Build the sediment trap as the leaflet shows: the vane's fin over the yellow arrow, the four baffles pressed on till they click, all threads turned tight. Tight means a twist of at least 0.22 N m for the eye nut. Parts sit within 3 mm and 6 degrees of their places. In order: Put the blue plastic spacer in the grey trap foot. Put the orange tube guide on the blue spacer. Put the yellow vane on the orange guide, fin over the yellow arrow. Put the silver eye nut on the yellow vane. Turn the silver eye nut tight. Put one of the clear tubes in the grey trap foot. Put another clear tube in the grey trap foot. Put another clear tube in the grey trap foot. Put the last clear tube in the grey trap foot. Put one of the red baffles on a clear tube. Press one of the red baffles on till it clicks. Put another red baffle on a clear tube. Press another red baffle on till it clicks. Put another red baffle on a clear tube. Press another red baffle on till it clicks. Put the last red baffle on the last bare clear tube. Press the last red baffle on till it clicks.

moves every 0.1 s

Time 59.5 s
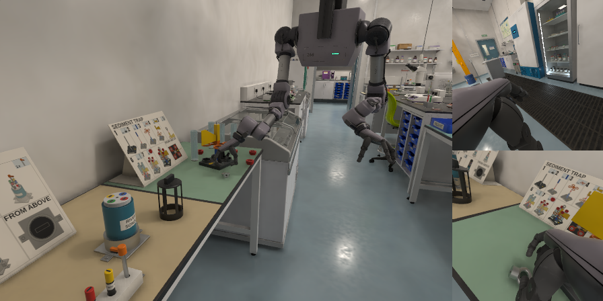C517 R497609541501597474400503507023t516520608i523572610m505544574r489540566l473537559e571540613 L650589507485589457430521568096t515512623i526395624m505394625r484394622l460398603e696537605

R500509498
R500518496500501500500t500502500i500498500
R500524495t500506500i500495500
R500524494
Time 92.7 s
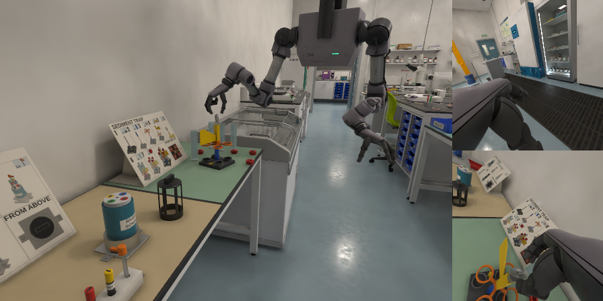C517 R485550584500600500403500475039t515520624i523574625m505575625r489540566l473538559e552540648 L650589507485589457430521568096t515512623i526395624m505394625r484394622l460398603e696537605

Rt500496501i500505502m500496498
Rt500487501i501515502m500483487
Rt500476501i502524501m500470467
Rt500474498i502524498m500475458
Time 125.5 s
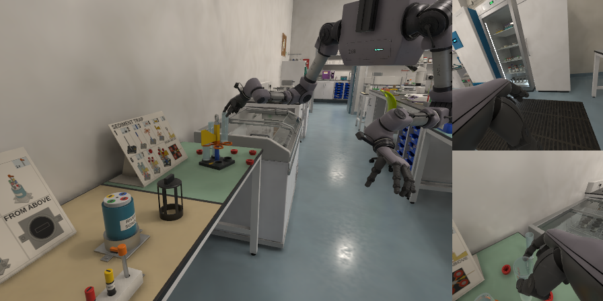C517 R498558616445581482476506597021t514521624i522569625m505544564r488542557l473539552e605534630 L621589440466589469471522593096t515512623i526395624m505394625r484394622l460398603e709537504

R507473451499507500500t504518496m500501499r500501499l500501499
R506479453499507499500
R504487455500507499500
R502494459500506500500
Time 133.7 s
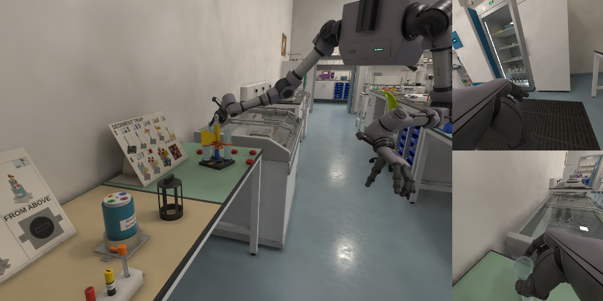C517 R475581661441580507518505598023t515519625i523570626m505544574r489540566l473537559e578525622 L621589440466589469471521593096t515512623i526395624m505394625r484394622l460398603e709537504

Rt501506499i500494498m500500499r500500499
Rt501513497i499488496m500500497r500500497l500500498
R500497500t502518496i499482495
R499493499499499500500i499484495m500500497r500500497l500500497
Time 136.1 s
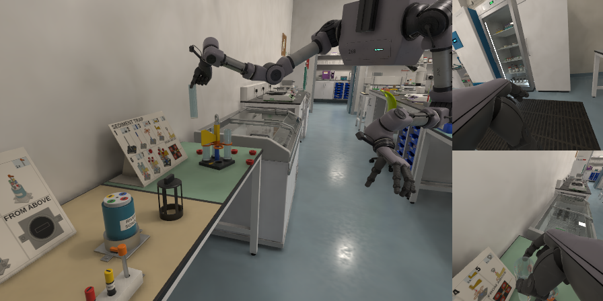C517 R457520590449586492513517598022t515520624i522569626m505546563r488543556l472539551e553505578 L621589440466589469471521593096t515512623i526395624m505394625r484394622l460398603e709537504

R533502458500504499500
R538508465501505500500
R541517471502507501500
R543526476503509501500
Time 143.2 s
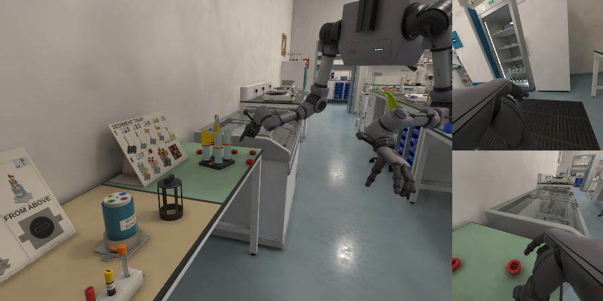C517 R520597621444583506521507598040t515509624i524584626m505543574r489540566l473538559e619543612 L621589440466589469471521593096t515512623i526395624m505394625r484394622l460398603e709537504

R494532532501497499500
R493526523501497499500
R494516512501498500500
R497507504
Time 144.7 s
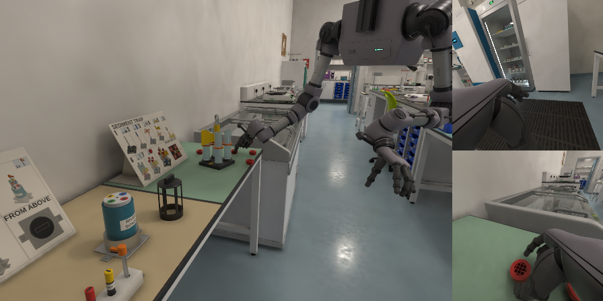C517 R512615631445583507518504598033t515513624i524580626m505543574r489540566l473538559e608541611 L621589440466589469471521593096t515512623i526395624m505394625r484394622l460398603e709537504

R493511500t500502500i500495500
R497505500t500502500i499495500
R499502500t500503500i499495500
Rt500504500i499494500
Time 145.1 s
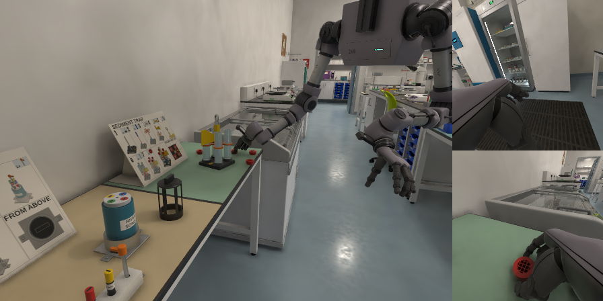C517 R511617630445583507518504598028t515516624i523574626m505543574r489540566l473538559e605541608 L621589440466589469471521593096t515512623i526395624m505394625r484394622l460398603e709537504

Rt500504500i499494500
Rt500504500i499494500
Rt500501500i500497499
R501498500t501506499i500493498m500500499r500500499l500500499
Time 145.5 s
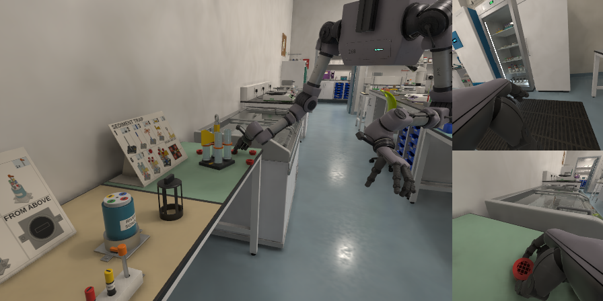C517 R511617630445583507518504598025t515517625i523571626m505543574r489540566l473538559e605541608 L621589440466589469471521593096t515512623i526395624m505394625r484394622l460398603e709537504

R501491497t501512498i499488497m500500497r500500497l500500497
R502482492500501499500t501516497i499486496
R504473480499503500500m500500497r500500497
R508467467499504500500t502515497i499486496m500500497r500500497l500500498
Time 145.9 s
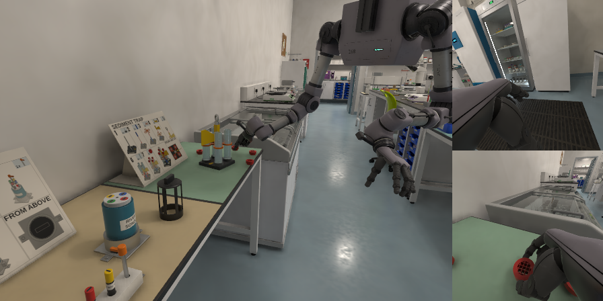C517 R512608625445583507521505598023t513519624i522569625m505543571r489540563l473538556e608542609 L621589440466589469471521593096t515512623i526395624m505394625r484394622l460398603e709537504

R513465461500504500500m500500497l500500498
R515463460500504500500m500500497r500500497l500500498
R517461463500504500500t503515498m500500497r500501497l500501498
R517459465500504500500
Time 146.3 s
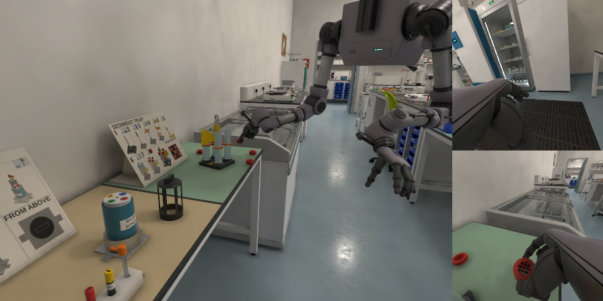C517 R519592609446583510526505596023t514519624i522569625m505544567r488541559l473538554e615544602 L621589440466589469471521593096t515512623i526395624m505394625r484394622l460398603e709537504

R514457465500504500500m500500497r500501497l500501498
R509457464500505500500
R498459462500505501500
R486463461500505501500t503515497m500501498r500501499l500501499
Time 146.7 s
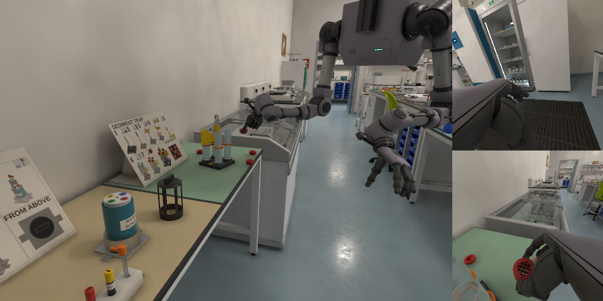C517 R521575594446583513532506594023t514519624i522569625m505544564r488541557l473539552e616545589 L622589440466589469471522593096t515512623i526395624m505394625r484394622l460398603e709537504

R473471461500505500500
R463478463500504500500
R457485466500503501500
R455490468500503501500
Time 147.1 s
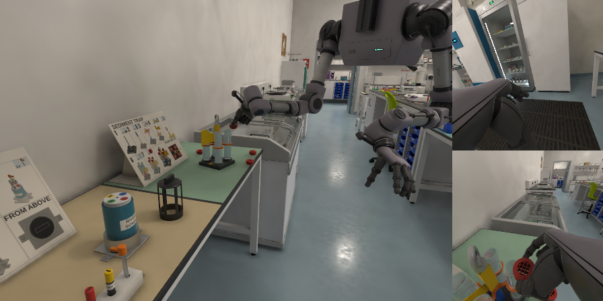C517 R505567579446583517538506592023t514519624i522569625m505545563r488542556l472540551e600539573 L621589440466589469471522593096t515512623i526395624m505394625r484394622l460398603e709537504

R455495470500503501500
R458499474500503501500
R469504482500502500500
R482508490500502500500
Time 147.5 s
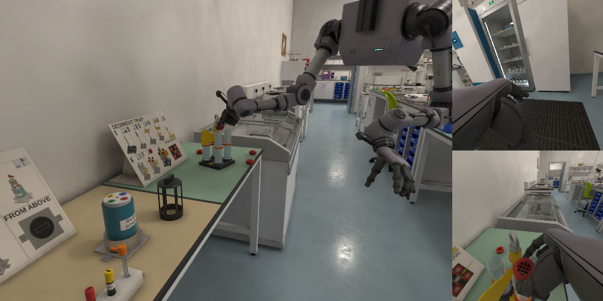C517 R490567570447582520542505591023t514519624i522569625m505545563r488542556l472540551e582528564 L621589440466589469471521593096t515512623i526395624m505394625r484394622l460398603e709537504

R493508496
R498504499
hold
hold
hold
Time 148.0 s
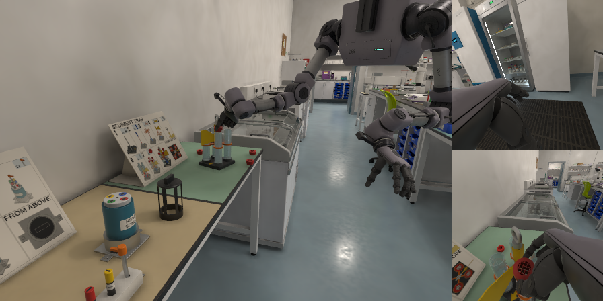C517 R489568569447582520542506590023t514519624i522569625m505545563r488542556l472540551e579526563 L621589440466589469471521593096t515512623i526395624m505394625r484394622l460398603e709537504

R499501501499500500500
R499502502497500501500
R499503502
R500505501499500500500
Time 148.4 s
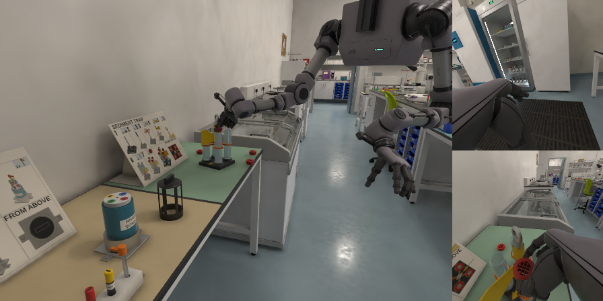C517 R489569570446582518542508590023t514519624i522569625m505545563r488542556l472540551e580527564 L621589440466589469471521593096t515512623i526395624m505394625r484394622l460398603e709537504

R500506500
R500504500
R500503500
hold
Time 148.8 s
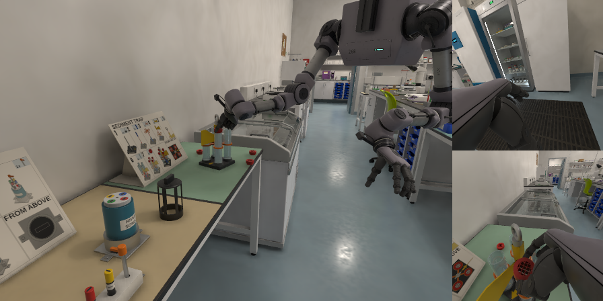C517 R489571570446582518543508590023t514519624i522569625m505545563r488542556l472540551e579526564 L621589440466589469471521593096t515512623i526395624m505394625r484394622l460398603e709537504

hold
hold
R500502499t502508499i499493499
R500503497t501500500i500499500
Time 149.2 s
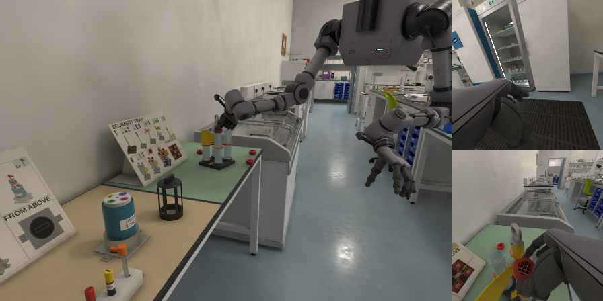C517 R489571570446582518543508590024t515519624i523570626m505545563r488542556l472540551e579526564 L621589440466589469471521593096t515512623i526395624m505394625r484394622l460398603e709537504

Rt500499500i500501500
hold
Rt500499500i500500499
R500499499t500498500
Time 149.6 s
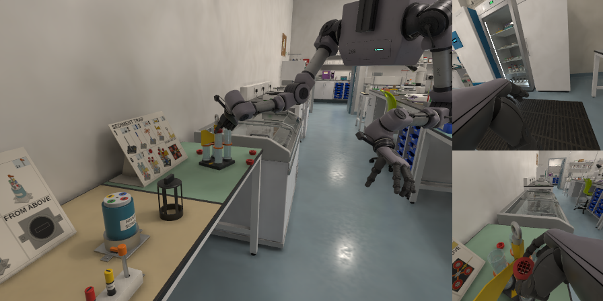C517 R489572569446582518542508590026t514517624i523572625m505545563r488542556l472540551e579526563 L621589440466589469471521593096t515512623i526395624m505394625r484394622l460398603e709537504

R500493500t500495500i501503500
R500487500t500503500i500502500m500499512r500498510l501498508
R500489500t500507500i500502501
R500494500t500512500
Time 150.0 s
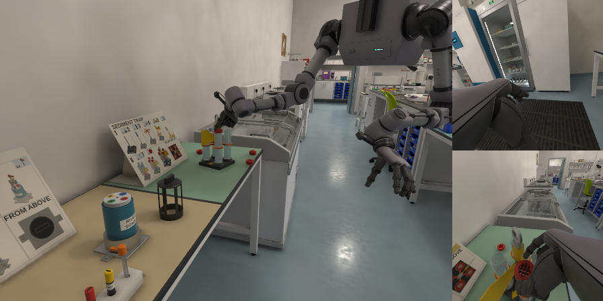C517 R489568569446583518542508590024t514520624i523575626m505543573r489540565l473538558e580526563 L621589440466589469471521593096t515512623i526395624m505394625r484394622l460398603e709537504

Rt501502500i500498500m500501502
Rt501506499i499490498m500500498r500500499l500500499
Rt501501500i500496500m500500499r500500501l500499500
Rt500503500i500496500m500500501
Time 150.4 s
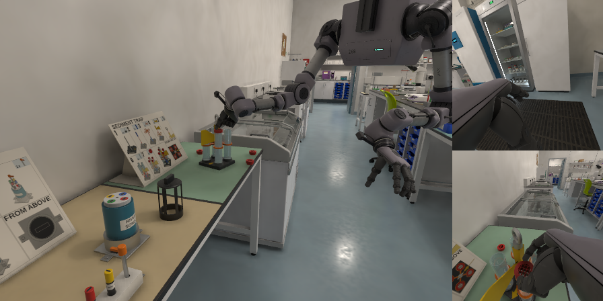C517 R489567569446582518542508590016t515525624i522569625m505543573r489540566l473537559e579526563 L621589440466589469471521593096t515512623i526395624m505394625r484394622l460398603e709537504

Rt500502501i500498501r500500501l500500501
Rt500503500i500496500m500500501
R500504500t500504499i500496499m500500499r500500499
R500509500t500501500i500499500m500499500
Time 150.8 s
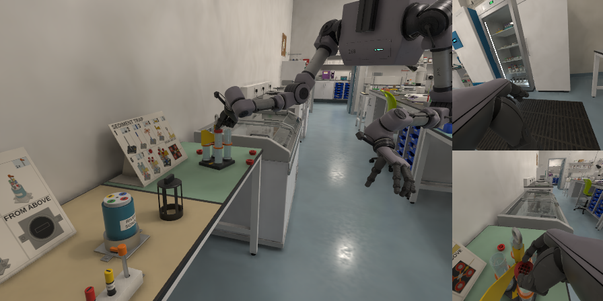C517 R489568569446582518543508590011t516528624i522565625m505544574r489540566l473538560e579526563 L621589440466589469471521593096t515512623i526395624m505394625r484394622l460398603e709537504

R500513500t500502500i500498500m500500499
R501516499t500507499i499493499m500500498r500500498l500500498
R502517499t501513497i499488497m500500497r500500497
R503515498t501514496i499488497l500500498
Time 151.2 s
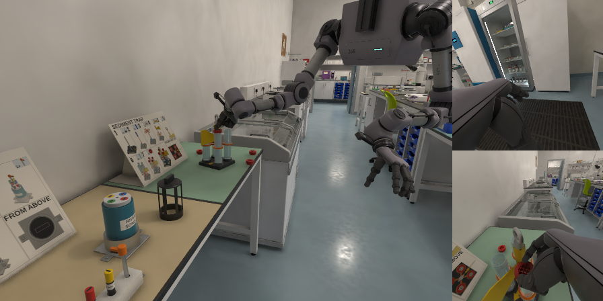C517 R488568570445581520543507590011t515528625i522564625m505543572r489540563l473538558e579526563 L621589440466589469471521593096t515512623i526395624m505394625r484394622l460398603e709537504

R503508498t501508498i500494499r500500499
R503500499t500496500i500505501m500500502r500500502l500500501
R502498500t500486500i501515501m500500503r500500503l500500502
Rt499482501i502517502
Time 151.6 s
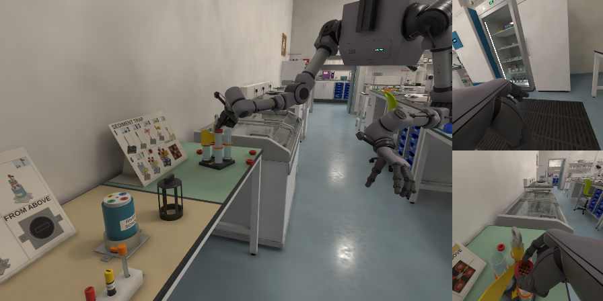C517 R489568569446582518542508590020t515522624i523571625m505543573r489540565l473538559e579526563 L622589440466589469471521593096t515512623i526395624m505394625r484394622l460398603e709537504

Rt499489500i501514500
Rt500496500i501505500
Ri500501500
hold
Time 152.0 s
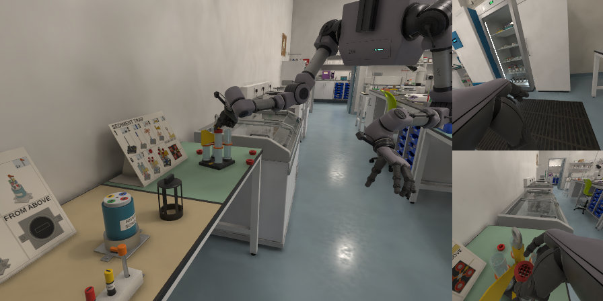C517 R489568569446582518542508590031t515515624i523579626m505543574r489540566l473538559e579526563 L621589440466589469471521593096t515512623i526395624m505394625r484394622l460398603e709537504

Ri500499500
R500501499
R500507499
R500512500
R500510500
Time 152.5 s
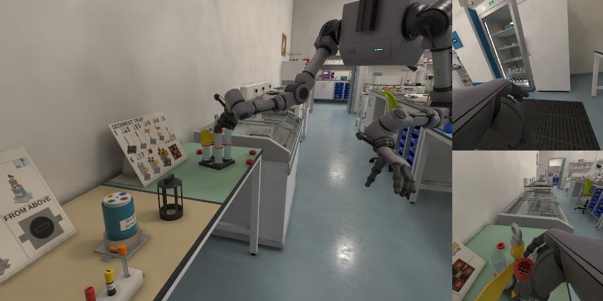C517 R489571569446583518542508590031t515515624i523578626m505543574r489540566l473538559e579526563 L621589440466589469471521593096t515512623i526395624m505394625r484394622l460398603e709537504

R500505500
hold
R500501500
Rt500502500i500498500
Rt500505500i500495500
hold
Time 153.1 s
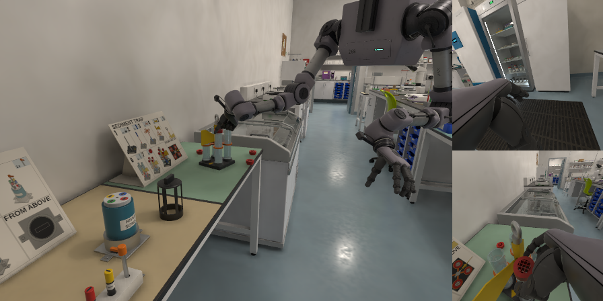C517 R489572569446582518542508590028t515516624i523576626m505543574r489540566l473538559e579526563 L621589440466589469471521593096t515512623i526395624m505394625r484394622l460398603e709537504

Rt500504500i500495500
Rt500504500i500495500
Rt500501500i500499500
Rt501505499i500496499
Rt501510498i499490498m500500497r500500497l500500498
Rt501514497i499486496
R500497500i499486497m500500497r500500497l500500497
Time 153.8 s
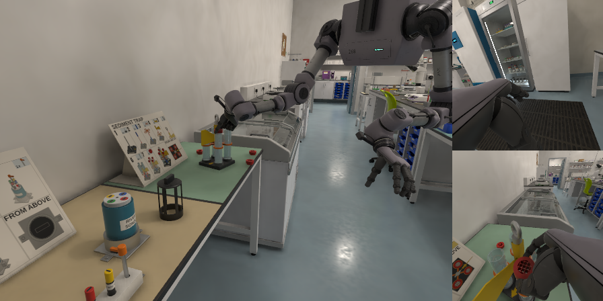C517 R489572569446582518542508590022t515521624i523572625m505543572r489540564l473538558e579526563 L621589440466589469471521593096t515512623i526395624m505394625r484394622l460398603e709537504

R500495500t501514498i499485497m500500497r500500497
R500493500i499486497m500500497l500500498
R500493500m500500497r500500497l500500498
R500495500t503515497m500500497r500501497l500500498
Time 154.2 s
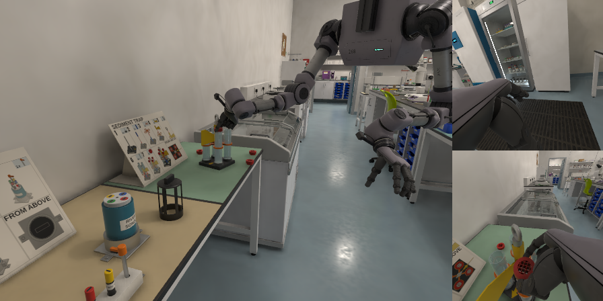C517 R489569569446583518542508590022t514521624i523571626m505543568r489540560l473538555e579526563 L621589440466589469471521593096t515512623i526395624m505394625r484394622l460398603e709537504

hold
Rm500500497r500501497l500501498
hold
R500500500
R500503500t503514497m500501498r500501499l500501498
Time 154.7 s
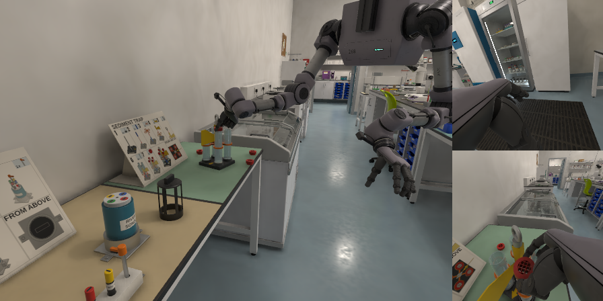C517 R489569569446583518542508590022t514521624i523571626m505543565r488542557l473539553e579526563 L621589440466589469471521593096t515512623i526395624m505394625r484394622l460398603e709537504

R500506500
R500507500
R500505500t502511498i499489497
Rt501504499i500496499
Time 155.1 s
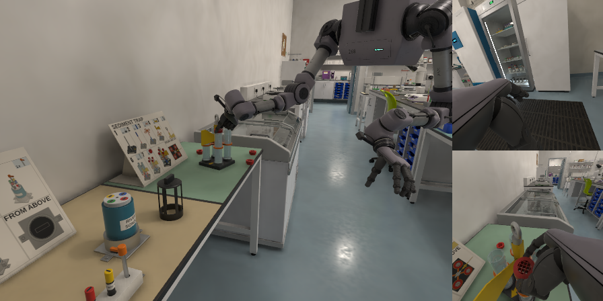C517 R489572569446583518542508590022t514521624i523571626m505544563r488542556l472539551e579526563 L621589440466589469471521593096t515512623i526395624m505394625r484394622l460398603e709537504

R500501500t500499500i500501500m500500501l500500501
hold
Rt500499500i500501500
Ri500501500
Rt500497500i500503500
Rt500494500i500506500m500499503r500499503l500499502
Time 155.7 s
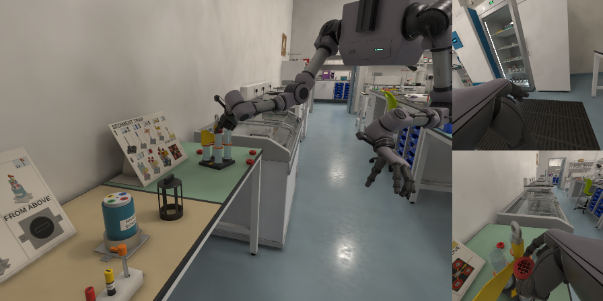C517 R489572569446582518542508590027t514517624i523575626m505544564r488542556l472539552e579526563 L621589440466589469471521593096t515512623i526395624m505394625r484394622l460398603e709537504

Rt501494500i501506500m500499506r500498506l500499504
Rm500499507r500497507l500498505
Rt501500500i500501500m500500506r500499506l500499505
R504493498t500498500i500502500m500500504r500500504
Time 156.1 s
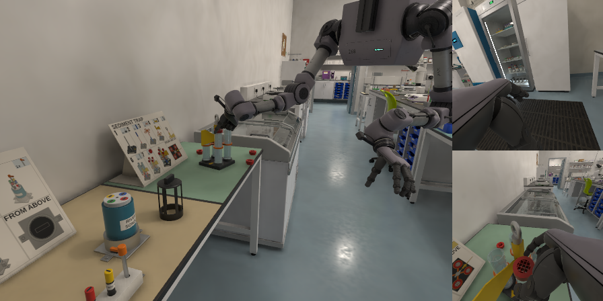C517 R489572569446582518542508590033t515513624i523580626m505543572r489540564l473537558e579526563 L621589440466589469471521593096t515512623i526395624m505394625r484394622l460398603e709537504

R510484497500499500500t500496500i500504500l500500502
R517483502500494500500m500500502r500500502
R522487511501489500500r500500501
R529494522501484499500
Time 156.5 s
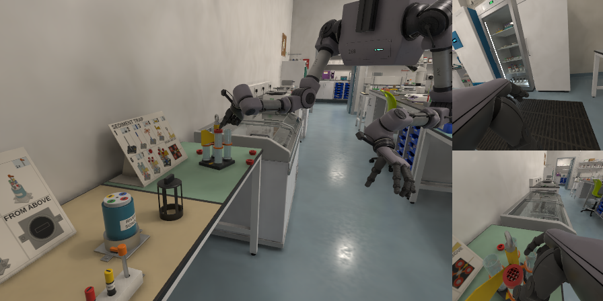C517 R496565571445583512532508594039t515509624i524584626m505543574r489540566l473537559e588532566 L621589440466589469471521593096t515512623i526395624m505394625r484394622l460398603e709537504

R533500529501481499500
R533509533502481500500
R531518532502481500500
R529528527501480499500
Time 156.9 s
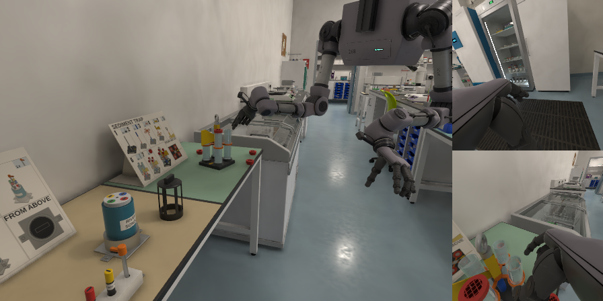C517 R510570583444583498505506600039t515509624i524584626m505543574r489540566l473537559e609543580 L621589440466589469471521593096t515512623i526395624m505394625r484394622l460398603e709537504

R528535522501480499500
R530539517501480500500
R533540514501480500500
R535538509500481499500
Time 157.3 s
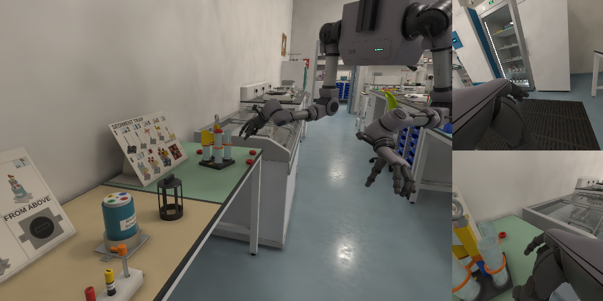C517 R522586589448584483476505597039t515509624i524584626m505543574r489540566l473537559e629545596 L622589440466589469471521593096t515512623i526395624m505394625r484394622l460398603e709537504

R534537506500481499500
R531536504501480500500
R526534501501481500500
R516530498500484499500
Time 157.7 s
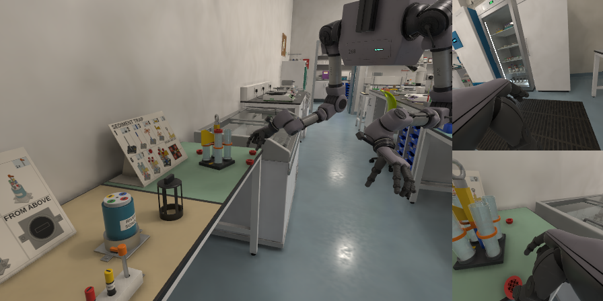C517 R535601590455585471451504587039t515509624i524584626m505543574r489540566l473537559e643542606 L622589440466589469471521593096t515512623i526395624m505394625r484394622l460398603e709537504

R507524496500488499500
R500515497500492500500
hold
R500502500
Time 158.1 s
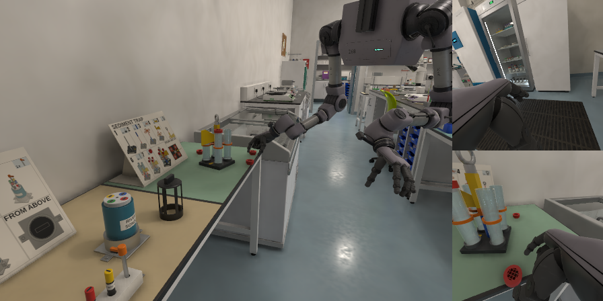C517 R535606589458585467443504582039t515509624i524584626m505543574r489540566l473537559e644541608 L621589440466589469471521593096t515512623i526395624m505394625r484394622l460398603e709537504

hold
hold
hold
R496508497
R492516494499500499500t500502500i500498500
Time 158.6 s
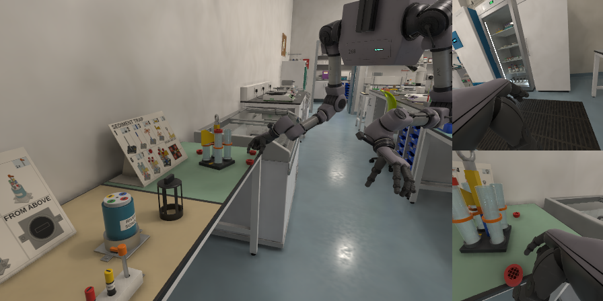C517 R534608588459585467443504582039t515509624i524584626m505543574r489540566l473537559e643542607 L622589440466589469471521593096t515512623i526395624m505394625r484394622l460398603e709537504

R490521491t500505500i499495500
R490521491t500505500
R492517493i500495500
R495511495t500503500i500495500
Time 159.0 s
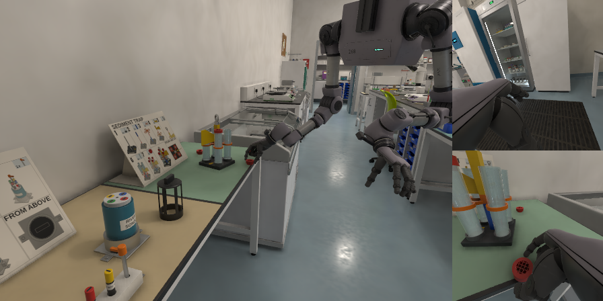C517 R531616585459585466443505582032t515514624i523578626m505543574r489540566l473537559e637544603 L621589440466589469471521593096t515512623i526395624m505394625r484394622l460398603e709537504

R498506498i500495500
Rt500503500i500495500
Rt500504500i500495500
Rt500504500i500495500
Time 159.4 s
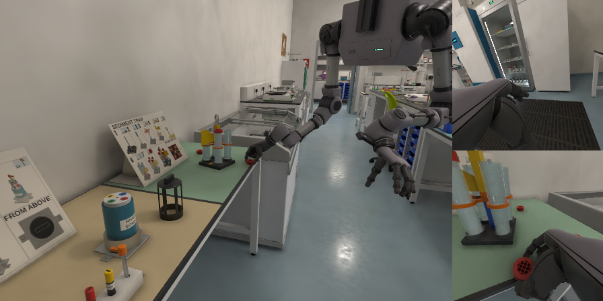C517 R530617584459585466443505582025t515517624i523572626m505543574r489540566l473537559e635544602 L621589440466589469471521593096t515512623i526395624m505394625r484394622l460398603e709537504

Rt500504500i500495500
Rt500501500i500497500
R500498500t500507499i499493498m500500498r500500499l500500499
R499488501t501513498i499488497m500500497r500500497l500500497
R497476501500501500500t501515497i499486496m500500497
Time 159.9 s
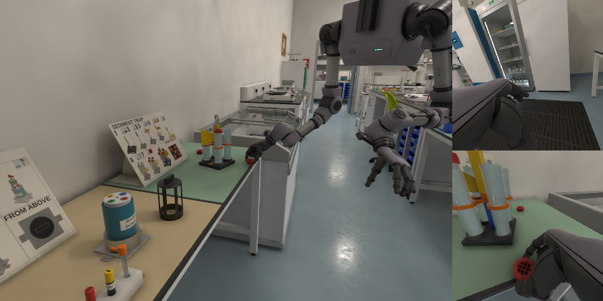C517 R530615584459585466443505582023t514518624i523570625m505543573r489540565l473538558e636544603 L621589440466589469471521593096t515512623i526395624m505394625r484394622l460398603e709537504

R491462505500503500500t502516497i499486496m500500497r500500497
R485453508500505500500i499485496m500500497r500500497l500500498
R479449512500506500500m500500497l500500498
R478450512499506500500m500500497r500500497l500500498
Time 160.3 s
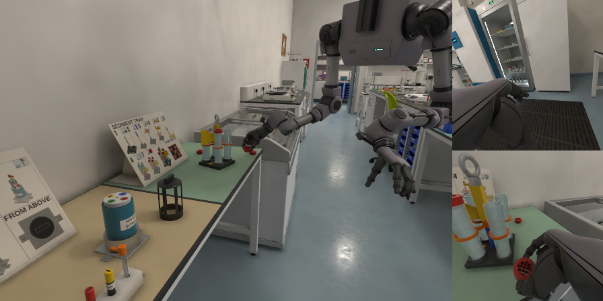C517 R525597588457585468448506585022t514519624i523570625m505543569r489540561l473538555e635543606 L621589440466589469471521593096t515512623i526395624m505394625r484394622l460398603e709537504

R479447510499507500500m500500497r500501497l500501498
R482446507500507500500
R480448501500507500500t503515497m500500497r500501497l500501498
R475456496500507500500
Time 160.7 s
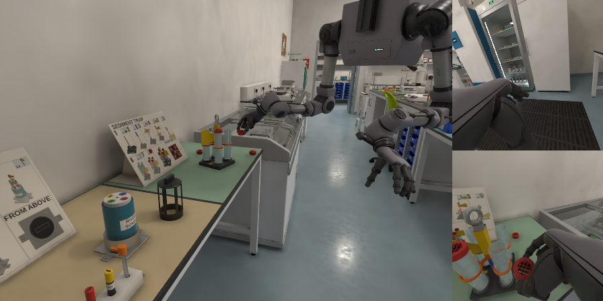C517 R517575591454584472457507590022t514519624i523570625m505543566r488541558l473538553e627544608 L622589440466589469471521593096t515512623i526395624m505394625r484394622l460398603e709537504

R465468492500507500500
R460481490499506500500m500501498r500501499l500501499
R468495491499505500500
R482505495500504500500
